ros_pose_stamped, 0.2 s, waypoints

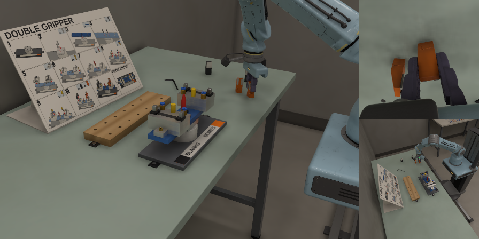R 470 -241 38, 0 1 -100, -69 72 0, 21. Base. Camera 97 1002 549, 41 -79 -45, -88 -47 2
pose: {position: {x: 0.4702, y: -0.2405, z: 0.0384}, orientation: {x: -0.372, y: 0.928, z: 0.002, w: 0.002}}
gripper: {position: 0.0208}
base: {forward: 0.0000, left: 0.0000, turn_left: 0.000}

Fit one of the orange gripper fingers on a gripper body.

pose: {position: {x: 0.4722, y: -0.2144, z: 0.0785}, orientation: {x: -0.372, y: 0.928, z: 0.002, w: 0.002}}
gripper: {position: 0.0000}
base: {forward: -0.0001, left: 0.0004, turn_left: 0.000}
